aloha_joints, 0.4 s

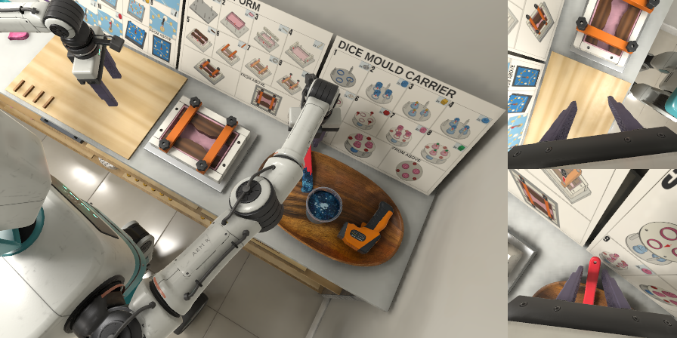R joints 93 8 -120 25 -61 81 -26, 652 -217 28, 0 0 -100, 63 -77 0, 45. L joints 102 60 -88 117 101 -98 8, 394 258 148, 0 0 -100, -76 -65 0, 75. Torso joints 379. Base. Camera 238 -361 962, 25 21 -94, 64 -77 0
[1.785, 1.041, -1.542, 2.038, 1.763, -1.711, 0.147, 0.58, 1.616, 0.145, -2.097, 0.432, -1.073, 1.406, -0.453, 0.35, 0.379, 0.000, 0.000, 0.000]

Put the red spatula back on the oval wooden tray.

[1.785, 1.041, -1.542, 2.038, 1.763, -1.710, 0.147, 0.58, 1.613, 0.143, -2.096, 0.427, -1.074, 1.404, -0.455, 0.04, 0.379, 0.000, 0.000, 0.000]
